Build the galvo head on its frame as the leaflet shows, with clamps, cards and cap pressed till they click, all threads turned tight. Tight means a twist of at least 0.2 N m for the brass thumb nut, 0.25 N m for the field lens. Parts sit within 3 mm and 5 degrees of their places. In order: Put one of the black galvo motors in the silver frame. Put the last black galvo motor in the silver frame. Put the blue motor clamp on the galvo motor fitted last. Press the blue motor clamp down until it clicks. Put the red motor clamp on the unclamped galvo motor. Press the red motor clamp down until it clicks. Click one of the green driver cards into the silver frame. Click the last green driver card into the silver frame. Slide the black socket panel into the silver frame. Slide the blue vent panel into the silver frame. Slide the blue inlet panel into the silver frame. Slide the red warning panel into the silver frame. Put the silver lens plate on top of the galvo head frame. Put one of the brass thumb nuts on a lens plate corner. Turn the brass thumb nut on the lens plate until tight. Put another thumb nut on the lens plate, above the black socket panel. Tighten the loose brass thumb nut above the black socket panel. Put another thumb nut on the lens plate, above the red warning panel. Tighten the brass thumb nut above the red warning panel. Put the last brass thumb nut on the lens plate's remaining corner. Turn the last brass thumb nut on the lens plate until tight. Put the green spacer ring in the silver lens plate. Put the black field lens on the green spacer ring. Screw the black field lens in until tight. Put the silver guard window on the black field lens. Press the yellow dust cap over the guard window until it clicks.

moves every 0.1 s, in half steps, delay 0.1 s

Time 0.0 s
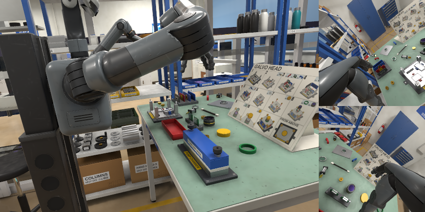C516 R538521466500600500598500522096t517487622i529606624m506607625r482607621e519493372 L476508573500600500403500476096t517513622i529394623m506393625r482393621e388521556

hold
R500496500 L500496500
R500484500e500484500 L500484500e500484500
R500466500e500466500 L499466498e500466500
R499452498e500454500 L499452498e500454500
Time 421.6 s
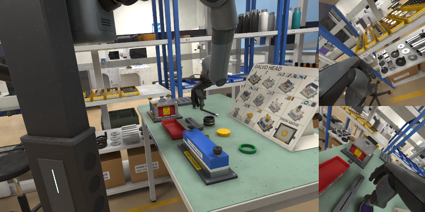C516 R543569479500600500474500597040t517518624i526575625m506575624r487540567e540461393 L352572531500600500545500411012t516468623i525439624m506439625r487460567e313486443

R494518391500482500500
R492518392500482500500
R494520393500482500500
R495526403500484500500
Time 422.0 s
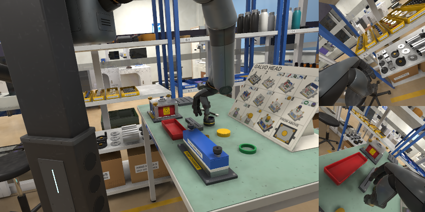C516 R542573455500600500462500592040t516518624i526575625m506575624r487540567e530461379 L352572531500600500545500411012t516468623i525439624m506439625r487460567e313486443

R495532418498488501500
R496522453498492501500
hold
hold
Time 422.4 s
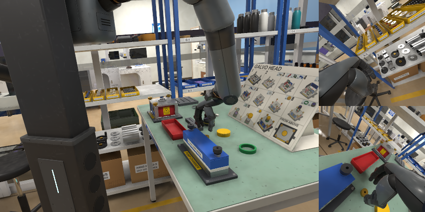C516 R541578438500600500453500588040t517518624i526575625m506575624r487540567e524462374 L352572531500600500545500411012t516468623i525439624m506439625r487460567e313486444

hold
R501516504
R502534506
R502542506
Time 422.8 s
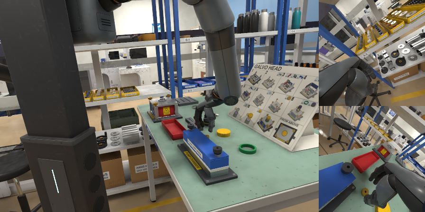C516 R541579438500600500453500588040t517518624i526575625m506575624r487540567e524464374 L352572531500600500545500411012t516468623i525439624m506439625r487460567e313486443

R501540504
R501530502
R501520502
hold
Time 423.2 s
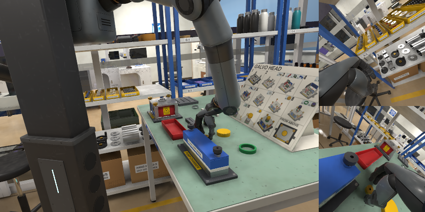C516 R542587439500600500453500588040t517518624i526575625m506575624r487540567e524471377 L352572531500600500545500411012t516468623i525439624m506439625r487460567e313486443

hold
hold
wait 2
R501500497
hold
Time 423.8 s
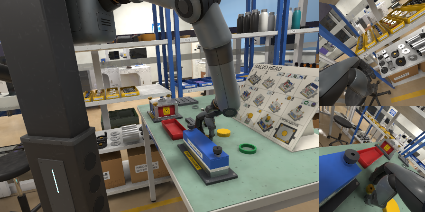C516 R542589439500600500453500588040t517518624i526575625m506575624r487540567e523472377 L352572531500600500545500411012t516468623i525439624m506439625r487460567e313486443

hold
hold
Rt500505500i500495500m500495500
hold
Rt500505500i500495500m500495500
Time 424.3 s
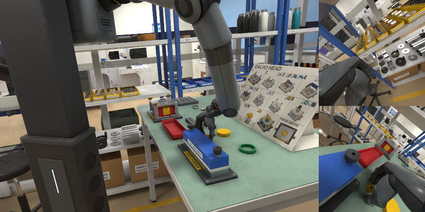C516 R542589439500600500453500588038t517519624i526574625m506574624r487540567e523472377 L352572531500600500545500411012t516468623i525439624m506439625r487460567e313486443

Rt500504500i500495500m500495500
Rt500504500i500495500m500495500
Rt500504500i500495500m500495500
Rt500504500i500495500m500495500
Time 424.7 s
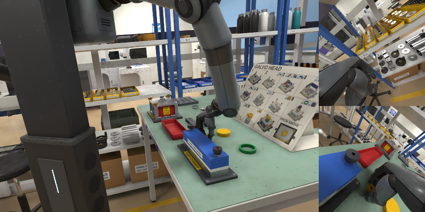C516 R542589439500600500453500588026t517525624i525567625m506567624r487540567e523472377 L352572531500600500545500411012t516468623i525439624m506439625r487460567e313486443

Rt500504500i500495500m500495500
Rt500499500i500499500m500495500
Rt501503499i500498499m500499499
Rt501511497i500496498m500497498r500500498
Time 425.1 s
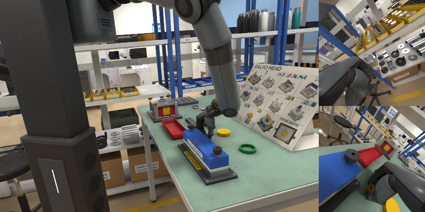C516 R542589439500600500453500588020t516526624i525563625m506562625r487540567e523472377 L352572531500600500545500411012t516468623i525439624m506439625r487460567e313486443

Rt501515496i500494498m500497498r500500497
hold
Rt501512497m500495498r500500497
Rr500500497
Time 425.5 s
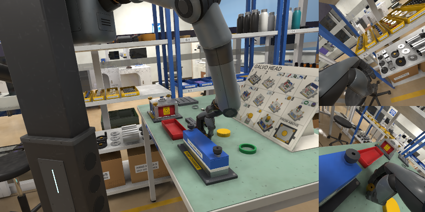C516 R542589439500600500453500588018t516529623i525564624m506563624r487540564e523472377 L352572531500600500545500411012t516468623i525439624m506439625r487460567e313486443

Ri499493498r500500497
hold
R500488500r500500497
R500470500
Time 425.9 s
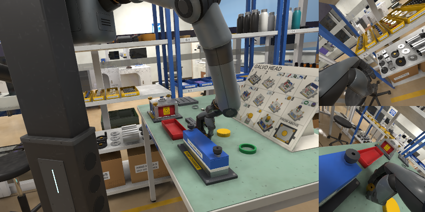C516 R542589439500600500453500588018t516529623i525564624m506562624r487540561e523472377 L352572531500600500545500411012t516468623i525439624m506439625r487460567e313486443

R497448503500502500500
R490428509500506500500r500501498
R472428523500510500500
R452448542500518500500t502513497i499492498
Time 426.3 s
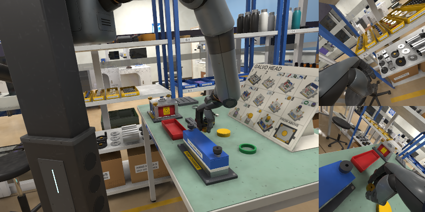C516 R541581439500600500454500589018t516529623i525564624m506562624r487540559e525463374 L353572531500600500545500411012t516468623i525439624m506439625r487460567e313486443

R436470556500526500500t502515496m500494498r500501499
R423482563500530500500t502516495i499491497m500493497
R420486567502530499500r500501499
R421486569502528499500
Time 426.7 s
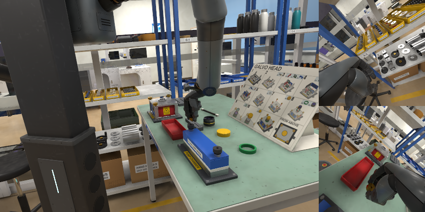C516 R528571450500600499471501596017t516529623i525564625m506562624r487542557e525456373 L352572531500600500545500411012t516468623i525439624m506439625r487460567e313486443

R426488567501522502500
R436488564501514502500
R447488558
R456488555500498500500
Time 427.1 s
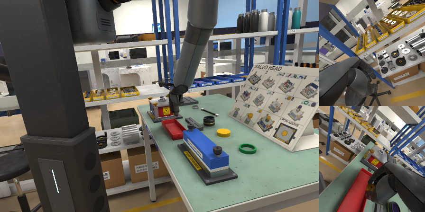C516 R512568465500600500487500599017t516529623i525564624m506562624r486542556e530459379 L352572531500600500545500411012t516468623i525439624m506439625r487460567e313486443

R465488550500486500500
R477488547500476500500
R488490541500468500500
R497490539501458502500
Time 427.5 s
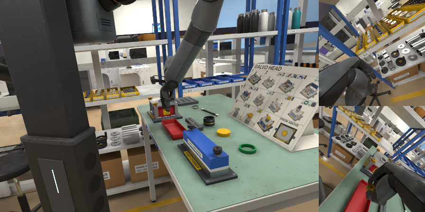C516 R504566475500600499479501598017t516529623i525564624m506562624r486542556e539460391 L352572531500600500545500411012t516468623i525439624m506439625r487460567e313486443

R504490532501454502500
R510492526500456500500
R512492524500460500500
R512492524501462502500
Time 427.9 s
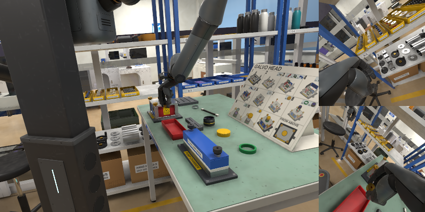C516 R504564482500600500452500588017t516529623i525564624m506562624r486542556e547454407 L352572531500600500545500411012t516468623i525439624m506439625r487460567e313486443

R512492524501460502500e515478562 Le499500498
R512492524500460500500e512486551
R512492524500456500500e508492548
R515490527498448501500e507500548
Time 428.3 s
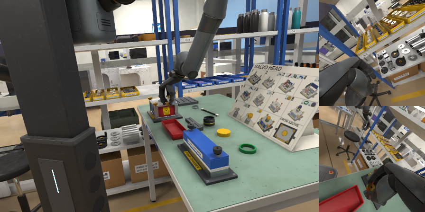C516 R507562488500600500427500568017t516529623i525564624m506562624r486542556e550449419 L352572531500600500545500411012t516468623i525439624m506439625r487460567e313487443

R516490531498442501500e505510557
R516494533498442501500
R515490535500442500500
R514490533500442500500
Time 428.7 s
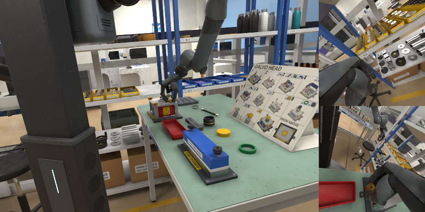C516 R511560494500600500406500533017t516529623i525564624m506562624r486542556e551451430 L352572531500600500545500411012t516468623i525439624m506439625r487460567e313487443

R514490533500440500500
R514490533500442500500
R514490533500442500500
R514490533500442500500
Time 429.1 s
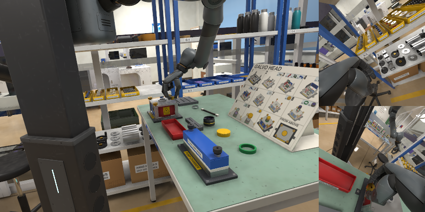C516 R514558501500600500400500490017t516529623i525564624m506562624r486542556e550455442 L352572531500600500545500411012t516468623i525439624m506439625r487460567e313487443

R514490533500442500500
R516490531500442500500
R513500529499448498500
R510516524497458499500
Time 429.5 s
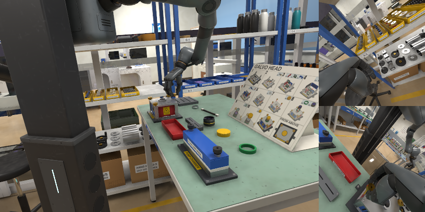C516 R517556508500600501414500449017t516529623i525564624m506562624r486542556e547458455 L352572531500600500545500411012t516468623i525439624m506439625r487460567e313487443

R507518515497472499500
Rt502513497i499492498m500495498
Rt502511497
R499500498t502510497i499493498
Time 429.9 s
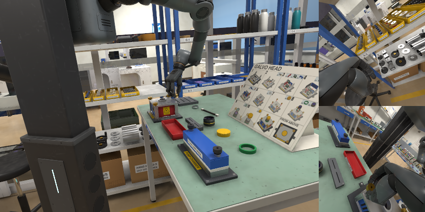C516 R519558512500600499427500432017t516529623i525564624m506562624r486542556e543461463 L352572531500600500545500411012t516468623i525439624m506439625r487460567e313487443

Rm500496498
R501506502502500499500
R502516506
R502524506503500501500
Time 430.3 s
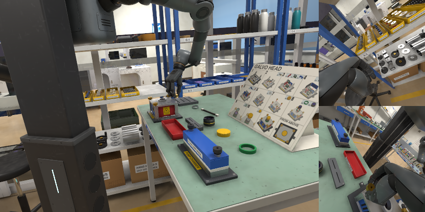C516 R519559512501600500427501432017t517529623i525563624m506562624r486542556e543461463 L352572531500600500545500411012t516468623i525439624m506439625r487460567e313487443

R501528504503502501500
R501526502
R500518500
R500512500
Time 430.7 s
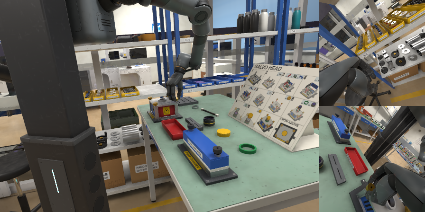C516 R519564513500600501426501432017t517529623i525563624m506562624r486542556e542465464 L352572531500600500545500411012t516468623i525439624m506439625r487460567e313487443

hold
Rt501512497m500496499
Rt501514497i499492498
Rt501516496i499491498m500495499
R500502500500512500500m500494498
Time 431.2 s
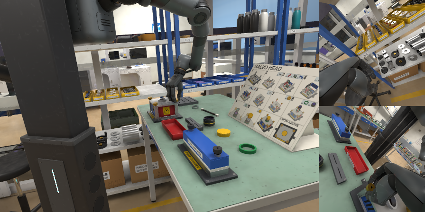C516 R519565513500600501426501432017t517528623i525563624m506562624r486542556e541466465 L352572531500600500545500411012t516468623i525439624m506439625r487460567e313487443

R499504498500532500500
R499504498500562500500i499491497
R499504498500594500500e527490433
R499504498502614499500
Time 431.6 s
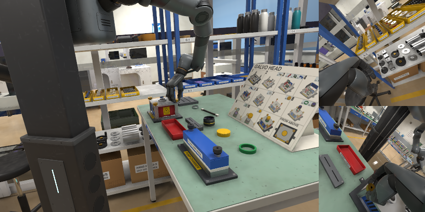C516 R519565513501600501417501445017t516529623i525563625m506561624r486542556e543466460 L352572531500600500545500411012t516468623i525439624m506439625r487460567e313487443

R499504498502620499500
R499504498501624502500
R498504501501622502500
R498504501500620500500
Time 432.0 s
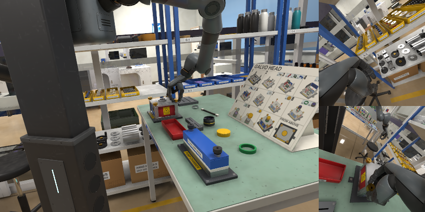C516 R519565513502600501403501524017t516529623i525562624m506561624r486542556e549462442 L352572531500600500545500411012t516468623i525439624m506439625r487460567e313487443

R498504501502620499500
R498502501502624499500t504517495m500495498
R498502501502624499500
R498502501500622500500
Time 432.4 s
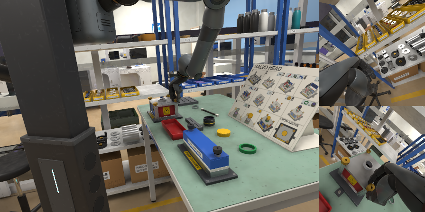C516 R519566513501600500468500595017t515528623i525562624m506561624r486542556e551456432 L352572531500600500545500411012t516468623i525439624m506439625r487460567e313487443

R498502501500622500500
R498502501500620500500
R498502501500622500500
R498502501499622498500e473576548
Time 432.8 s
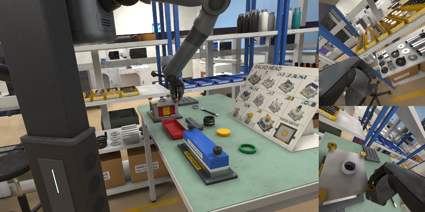C516 R519566513500600500544500590017t516528623i525562624m506561624r486542556e549463434 L352572531500600500545500411012t516468623i525439624m506439625r487460567e313487443

R498502501499622498500
R499502503499622498500
R499502503498620501500e455570550
R498502501498602501500
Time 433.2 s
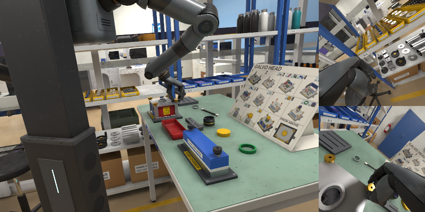C516 R519566513500600501599500511017t516529623i525563624m506561624r486542556e542480444 L352572531500600500545500411012t516468623i525439624m506439625r487460567e313486443

R498502501497576499500
R498502501499544498500
R500502500500518500500
hold
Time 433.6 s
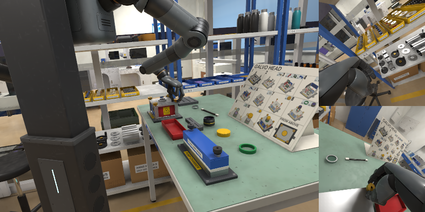C516 R519566513500600500590500456017t516529623i525563624m506562624r486542556e536488449 L352572531500600500545500411012t516468623i525439624m506439625r487460567e313486443

hold
Rt503515496
R501502502500496500500t501507498i500496499m500498499
R501502502500494500500t500499500i500501500m500501500
